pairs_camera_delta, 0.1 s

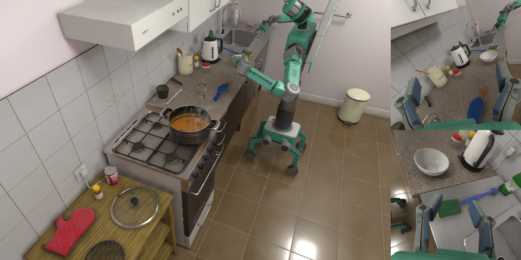R 576 -911 2644, -74 66 9, -52 -66 55, 49. L 279 -527 1943, -13 -59 80, 97 8 22, 116. Base. Camera 1417, -1 -76 -65

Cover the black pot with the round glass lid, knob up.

R: position x=-1 y=+0 z=+0 rotation rx=+0.1 ry=+0.1 rz=-0.1 | L: position x=-1 y=+1 z=+0 | base forward=-14 left=+60 turn_left=-0.4
